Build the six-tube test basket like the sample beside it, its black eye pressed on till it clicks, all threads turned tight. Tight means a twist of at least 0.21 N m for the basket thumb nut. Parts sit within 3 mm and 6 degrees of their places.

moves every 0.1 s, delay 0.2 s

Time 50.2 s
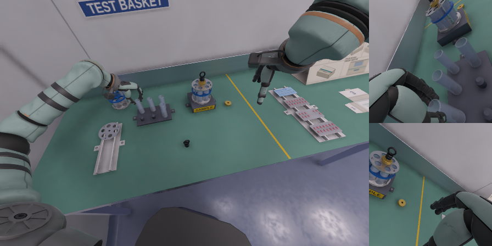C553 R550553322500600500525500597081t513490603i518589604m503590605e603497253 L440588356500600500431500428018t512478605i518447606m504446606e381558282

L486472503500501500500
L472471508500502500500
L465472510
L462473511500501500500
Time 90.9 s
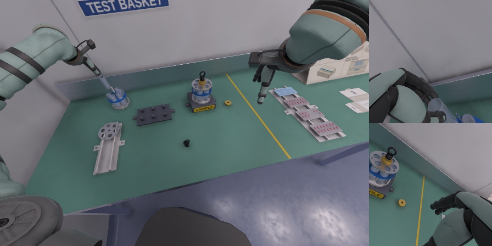C553 R550553322500600500525500597081t513490603i518589604m503590605e603497253 L399567379521596517564500423018t513477605i518445605m503446606e380536282

L501517499
L501518499i500506499m500505498
L500519498
L500520498
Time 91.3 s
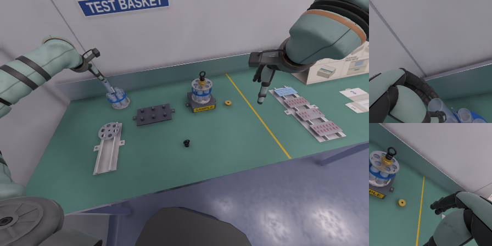C553 R550553322500600500525500597081t513490603i518589604m503590605e603497253 L399574379521596517564499423018t513477605i518445605m503446606e380539282

L501520499
L502518499
L501514499
L500509499
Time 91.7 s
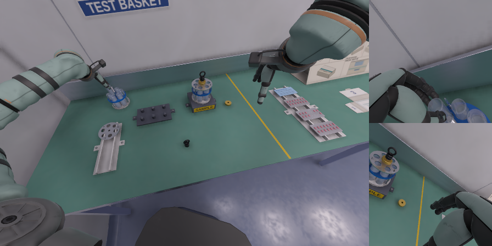C553 R550553322500600500525500597081t513490603i518589604m503590605e603497253 L399584379521596517564500423018t513477605i519445606m503446606e380542282

L500504498
hold
hold
hold
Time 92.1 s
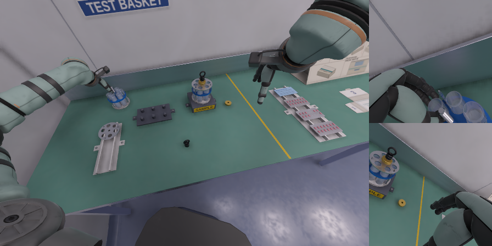C553 R550553322500600500525500597081t513490603i518589604m503590605e603497252 L399589379521596517564499423018t513477605i519445606m503446606e380544282

hold
Lt500494499i499503499m500502499
Lt499500500i500501500m500501500
Lt500501500i500499500m500499500
Lt500501500i500498500m500498500
Lt500502500i500497500m500497500
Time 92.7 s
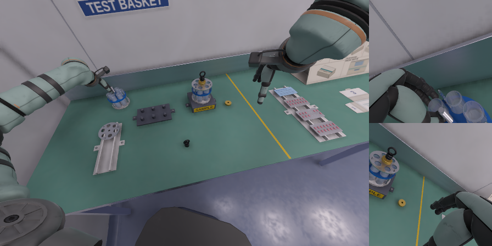C553 R550553322500600500525500597081t513490603i518589604m503590605e603497253 L399589379521596517564500423020t512478605i518445606m503446606e380544282

Lt500502500i500497500m500497500
Lt500503500i500496500m500495500
hold
Lm500498500
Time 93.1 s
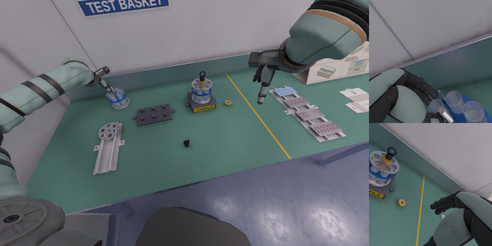C553 R550553322500600500525500597081t513490603i518589604m503590605e603497253 L399589379521596517564500423025t512480605i518442606m503443606e380544282

Li499500500
hold
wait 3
L501494499
L501488499
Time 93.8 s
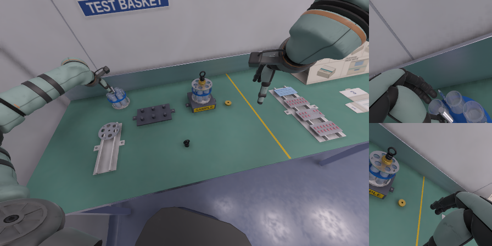C553 R550553322500600500525500597081t513490603i518589604m503590605e603497253 L399589379521596517564500423030t512482605i518440606m503439606e380544282

L501480498
L501471498
L502469489499501502500
L505474473498503504500
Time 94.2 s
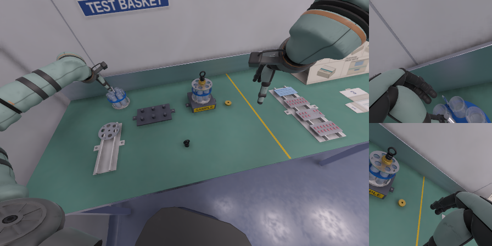C553 R550553322500600500525500597081t513490603i518589604m503590605e603497252 L399583379521596517564500423030t512482605i518440606m503439606e380543282

L507483459497503505500
L507494450496504507500
L508505447496505507500
L509515447496504507500
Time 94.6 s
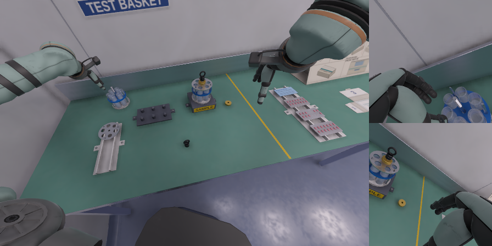C553 R550553321500600500525500597081t513490603i518589604m503590605e603496252 L401575366516598514561501421030t512482605i518440606m503439606e376532275

L509521449496504507500
L508523451496504506500
L507524453496504506500
L507523456496503506500
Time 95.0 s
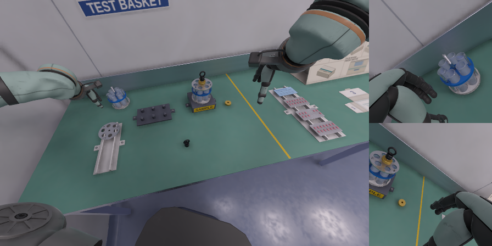C553 R550553322500600500525500597081t513490603i518589604m503590605e603497253 L404582344505599509556505417030t512482605i518440606m503439606e376515263

L506521466497502504500
L503518481498502502500
L501513492
hold
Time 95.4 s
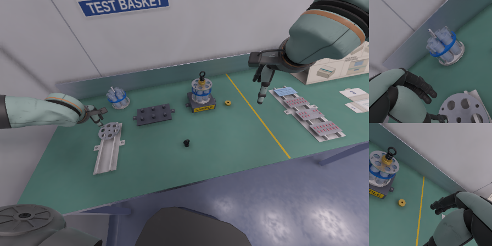C553 R550553322500600500525500597081t513490603i518589604m503590605e603497253 L406593328498600505552505415030t512482605i518440606m503439606e378508259

hold
hold
Lt500506500i500497500m501497500
Lt499508500i500496500m501495501
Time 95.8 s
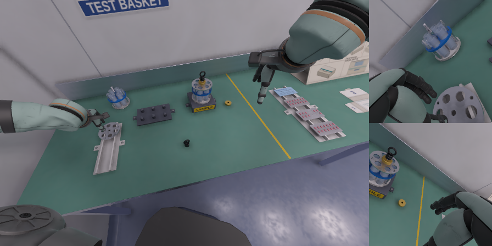C553 R550553322500600500525500597081t513490603i518589604m503590605e603497253 L406595327498600504551504414030t512482605i518440606m503439606e377510260

Lt499508500i500496500m501494501
Li500496500m500494501
Li500496500m500494501
Li500496500m500494501
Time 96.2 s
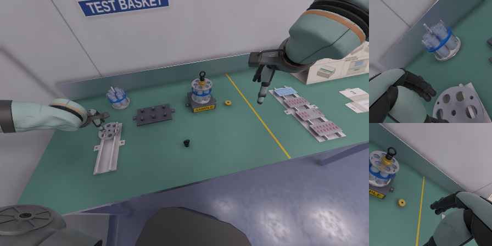C553 R550553322500600500525500597081t513490603i518589604m503590605e603497253 L406595327498600504551504414042t511489605i518436606m504434607e377510260

Li500496500m500494501
Lm500494500
Lm500494500
Lm500494500
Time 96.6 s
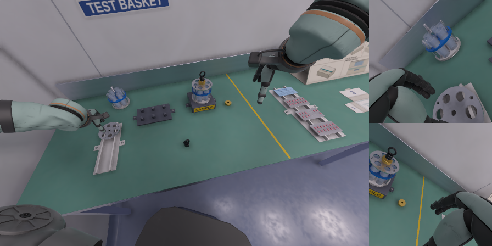C553 R550553322500600500525500597081t513490603i518589604m503590605e603497253 L406595327498600504551504414049t511491605i518431606m504427608e377510260

Lm500494500
Lm500494500
L501499498m500494500
L501505498m500494499
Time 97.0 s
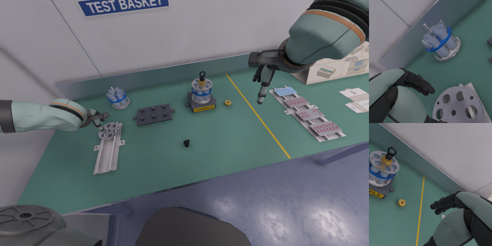C553 R550553322500600500525500597081t513490603i518589604m503590605e603497253 L406595327498600504551504414054t511491605i518430606m504419608e377510260

L502510498m500493499
L502512499m500493499
L502513499m500494499
L501511498m500494499
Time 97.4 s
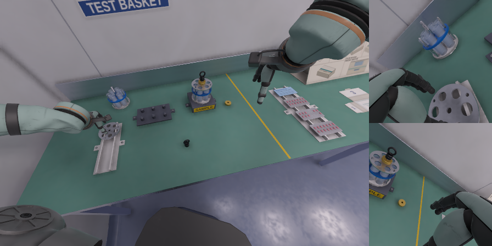C553 R550553322500600500525500597081t513490603i518589604m503590605e603497253 L407599327498600504551504414058t511491605i518430606m504411607e376512261

L501509498m500494498
L501507498m500494498
L500506498m500494498
Lm500494498
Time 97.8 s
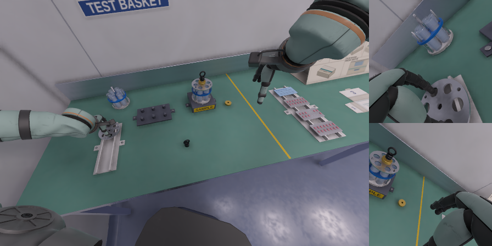C553 R550553322500600500525500597081t513490603i518589604m503590605e603497253 L407604327498600504551504414061t511491605i518430606m504404606e375518263

L501499499t500500499m500494497
Lm500494497
Lm500494497
Lt501495500i500505499m500495497
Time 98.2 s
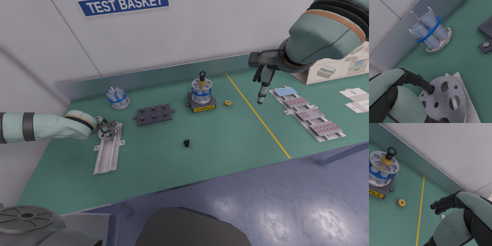C553 R550553322500600500525500597081t513490603i518589604m503590605e603497253 L407606327498600504551504414065t511491604i518430606m504396603e374520264

Lt501492501i500506500m500496498
L500498499
Lt501493500i500504500
Lt502490500i500505500
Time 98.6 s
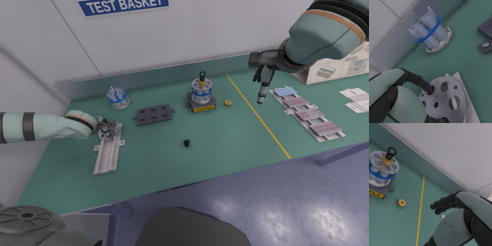C553 R550553322500600500525500597081t513490603i518589604m503590605e603497253 L407606327498600504551504414061t512486605i518435605m503390600e374520264

Lt503491499
Lt503491499
Lt503494499i500506499
hold
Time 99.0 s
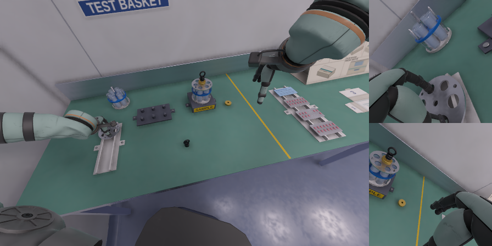C553 R550553322500600500525500597081t513490603i518589604m503590605e603497253 L407606327498600504551504414058t513482605i518434606m503389599e374520264

hold
L501492499
L501486500
L500480505500501500500
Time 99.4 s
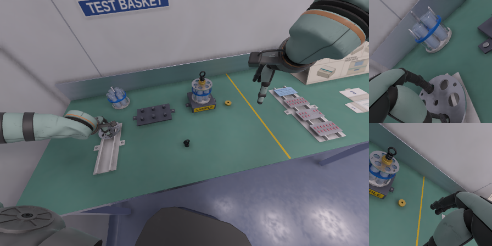C553 R550553322500600500525500597081t513490603i518589604m503590605e603497253 L407605327498600504551504414058t515482605i518434606m503389599e374520264

L499475511500503500500
L498470521500507500500
L498466529500509500500
L498465533501510500500
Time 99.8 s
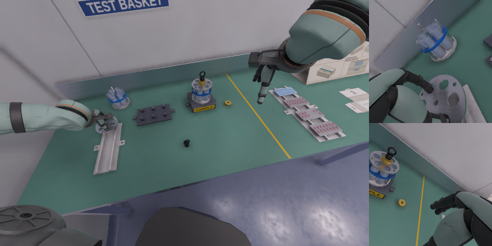C553 R550553322500600500525500597081t513490603i518589604m503590605e603497253 L407597331498600504548504412058t515482605i518434606m503389599e376514262

L497465534501511500500
L497467536501511500500
L497471538501512501500
L497478541500513501500
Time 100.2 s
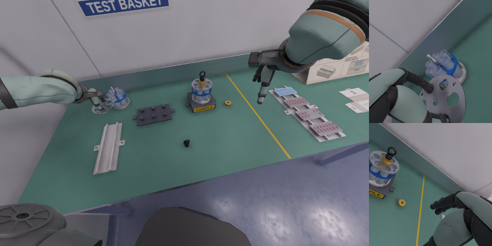C553 R550553322500600500525500597081t513490603i518589604m503590605e603497253 L406582346499600504534504406058t515482605i518434606m503389599e376514262

L497485543500513500500
L497493541501512500500e506538530
L498498535501511501500
L499503522501507501500
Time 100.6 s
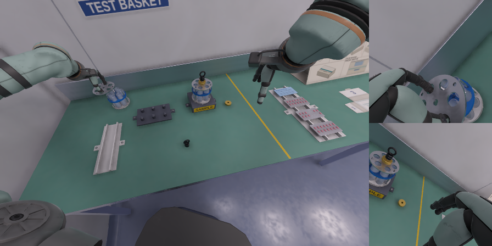C553 R550553322500600500525500597081t513490603i518589604m503590605e603497253 L404574365500600503515503401058t515482605i518434606m503389599e375528271

L500507509502503501500
hold
L500500498
L501498499500500500500
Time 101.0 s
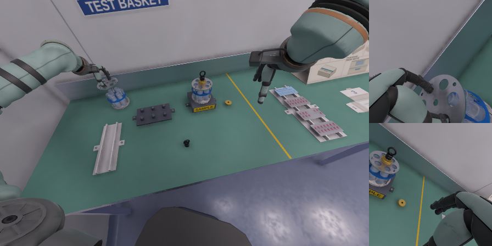C553 R550552321500600500525500597081t513490603i518589604m503590605e603496252 L404577374500600504506504400058t515482605i518434606m503389599e378537278

L501498499
hold
hold
L502501499500501501500
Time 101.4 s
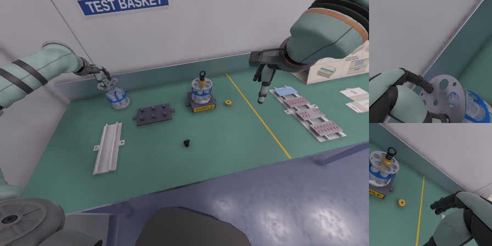C553 R550553321500600500525500597081t513490603i518589604m503590605e603496252 L404577374500600504506504400058t515482605i518434606m503389599e378537279

L503505500500502502500
L502507501500502501500
L501508500500502501500
L501507499
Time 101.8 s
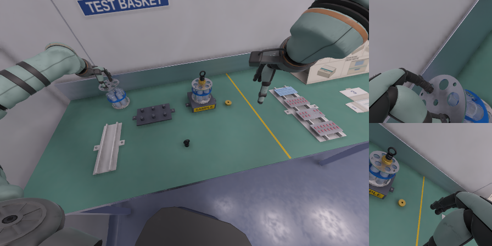C553 R550552321500600500525500597081t513490603i518589604m503590605e603496252 L404579374498600504504504400058t515482605i518434606m503389599e378538279

L501507498
L501507498
L501508499
L501508499
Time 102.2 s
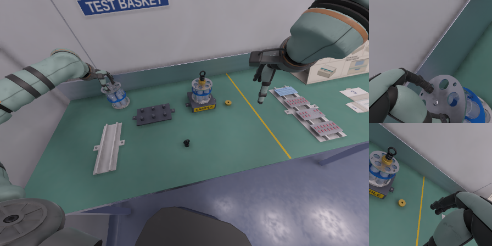C553 R550552321500600500525500597081t513490603i518589604m503590605e603496252 L404583374498600504503504400058t515482605i518434606m503389599e378540280

L500508498
L500506498
L500504499
L501502499
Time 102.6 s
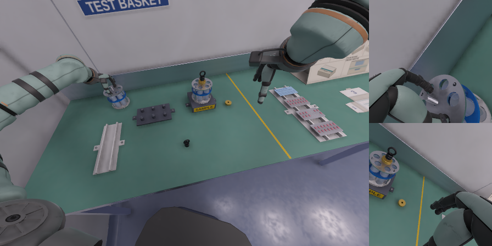C553 R550553321500600500525500597081t513490603i518589604m503590605e603496252 L404588374498600504503504400058t515482605i518434606m503389599e378542280

hold
hold
hold
Lt499500500i500494500
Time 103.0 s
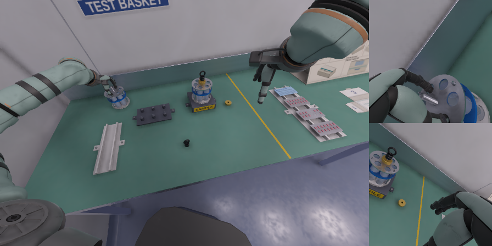C553 R550552321500600500525500597081t513490603i518589604m503590605e603496252 L404589374498600504503504400058t515482605i518434606m503389599e378543280

Lt500501500
Lt501500500i499494500
Lt500499500i500494500
Lt500499500i500495500
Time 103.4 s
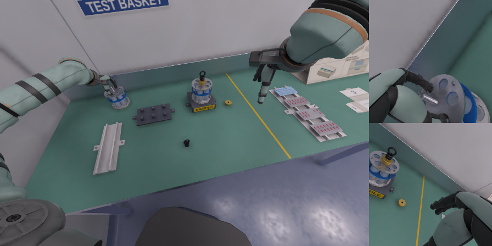C553 R550553321500600500525500597081t513490603i518589604m503590605e603496252 L404589375498600504503504400061t515483605i518430606m503389599e378543280

hold
hold
Li500498500
Li500499500
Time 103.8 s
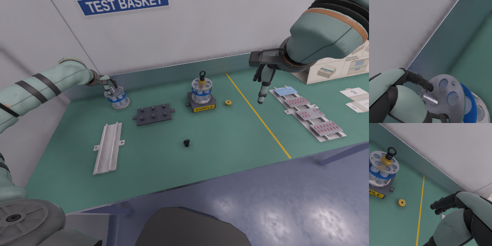C553 R550553321500600500525500597081t513490603i518589604m503590605e603496252 L404589375498600504503504400063t515483605i518425606m503389599e378543280

Li501499500
Li501498500
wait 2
Li500498500
L500497498
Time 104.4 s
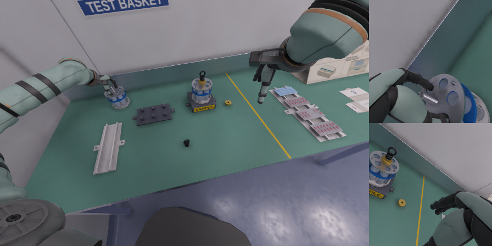C553 R550552321500600500525500597081t513490603i518589604m503590605e603496252 L404589375498600504503504400063t515482605i519423606m503389599e378543280

L500494497i499498499
L501489495i499498499
L501480495
L501474497i500501500
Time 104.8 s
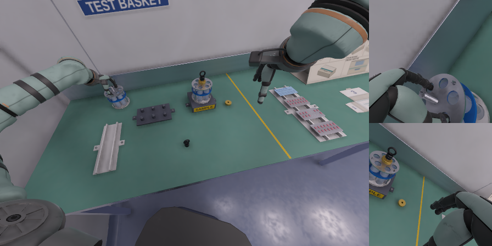C553 R550553321500600500525500597081t513490603i518589604m503590605e603496252 L404588374498600504503504400064t515482605i518422606m503389599e378542279

L501476498
L500482499
L500489499
hold
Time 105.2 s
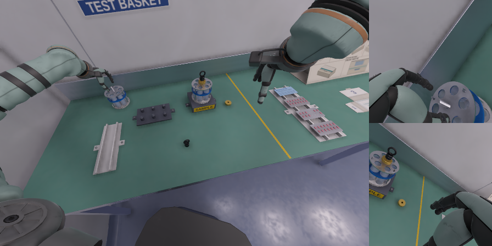C553 R550552321500600500525500597081t513490603i518589604m503590605e603496252 L404579373498600504503504400064t515482605i518422605m503389599e378538279

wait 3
Lt500503500i500498500m500501500
Lt499512501i501494500m501506503
Lt498521500i501491500m501514505
Lt498524498i502491499m502518505
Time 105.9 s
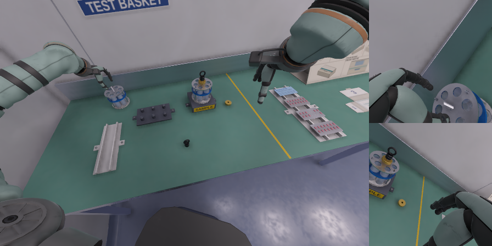C553 R550552321500600500525500597081t513490603i518589604m503590605e603496252 L404577373498600504503504400065t515483605i518421605m503390600e378537279

Lt499518497m501514503
Lm501508501
hold
hold
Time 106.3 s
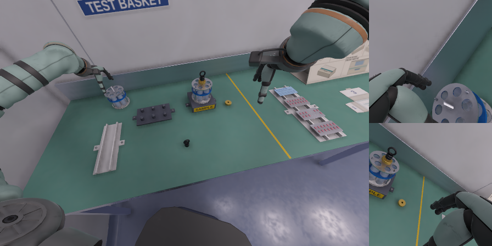C553 R550552321500600500525500597081t513490603i518589604m503590605e603496252 L404577373498600504503504400081t513508604i520411604m505408605e378537279

Lt500501500
Rt500497499i500504498m500501499
Rt500490495i500511494m500507496
Rt499484491i500517489m500515491
Rt499484488i500520486m500516490
Rt498488490i500516487m500514489
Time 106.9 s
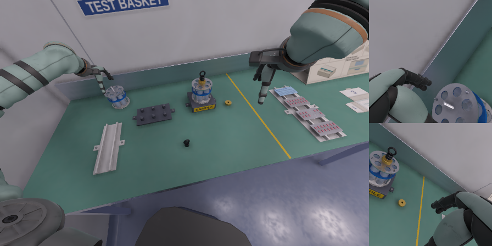C553 R550552321500600500525500597081t513483601i518594602m503594603e603496252 L404577373498600504503504400081t513511603i520411604m506410605e378537279

Rm500508493
Rt501497497i500503495
Ri500500499
R501498497 L502497499t500497501i500503501m500503500
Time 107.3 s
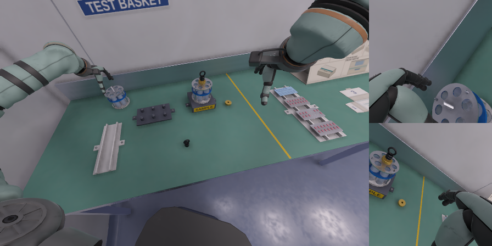C553 R550552321500600500525500597081t511469590i518611590m503610591e603496252 L404577373498600504503504400081t513511603i520411604m506410605e378537279

R503495491i500499501 L506491498t500492501i500508501m500509500
R506490484 L513486498500501500500t500488501i500512501m500513500
R511484473 L527485497500502500500t500488500i500511500m500513500
R514480464 L541486496500503500500t500489500i500510500m500512501
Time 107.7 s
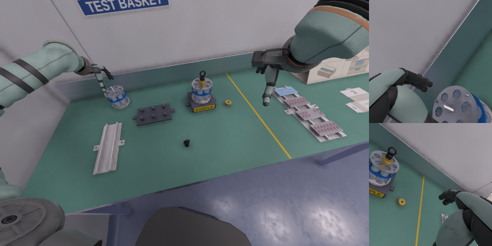C553 R550551319500600500525500597081t513469589i518610590m503610591e604496251 L406575373498600504503504400076t513505605i520417606m506416605e378537279

R516477458 L549486496500503500500t500495500i500500499m500501500
R516476456 L551487496499504500500t500494500i500502500m500503500
R516476456 L552488496499504500500t500497500m500503500
R516476456 L552488496500504499500t500496500i500505500m500505500
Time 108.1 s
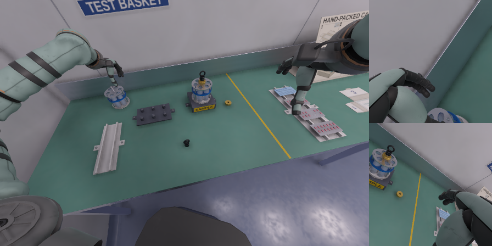C553 R556543304500600501525499597081t513469589i518610590m503610591e610494238 L424570372498600504498504400055t513494605i520426605m506427605e382539285

R515476458 L552488496500504499500i500504500m500504500
R513478462 L552488496500504500500i500504500
R510484472 L552488496500504500500t500496500i500501500m500502500
R507490482 L552489496500504499500t499499500i500502500m500501500
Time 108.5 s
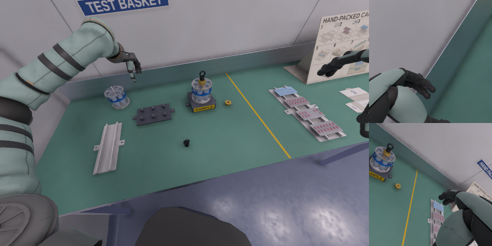C553 R562533286500600501525499597081t513469589i518610590m503610591e617496221 L447566371499600503492503400046t513490605i520430605m505432605e391541295

R504494491 L551489497499504499500i500501500
L551489497499504500500t500501500
L551488496500504500500
L551488496500504499500
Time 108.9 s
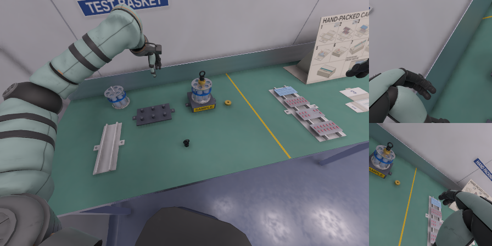C553 R565530279500600500525500597081t513469589i518610590m503610591e620498213 L470561370499600502486502401043t513488605i520432605m505433605e405541306

R499498498 L551490496500504499500
L551492496500503500500
L552494496500503499500
L552496496500504499500
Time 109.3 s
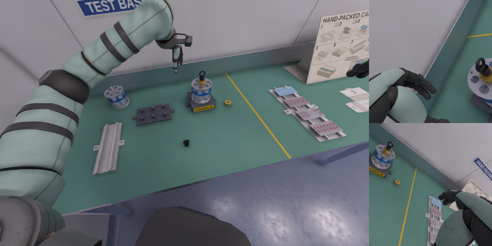C553 R565530279500600500525500597081t513469589i518610590m503610591e619498213 L492557369499600501481501402044t513489605i520432605m505433605e422538313

L551498496500504499500
L551499496500504500500
L551502496501504500500
L550507496501504499500
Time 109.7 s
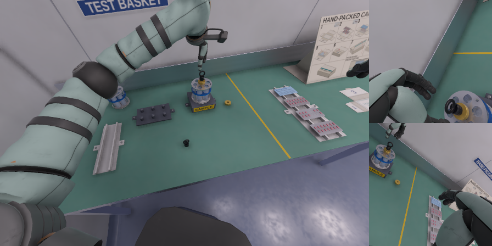C553 R565530279500600500525500597081t513469589i518610590m503610591e619498213 L516556367499600500475500403044t513489605i520432605m505433605e442536315

L543518497500504499500
L536530497500503499500
L527541498501502499500
L520547499501502499500
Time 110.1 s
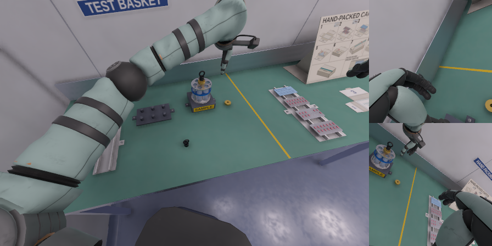C553 R565530279500600500525500597081t513469589i518610590m503610591e619498214 L537562366499600500470499405044t513489605i520432605m505433605e462536313

L515549499
L513547498500501499500
L510541498
L505534499
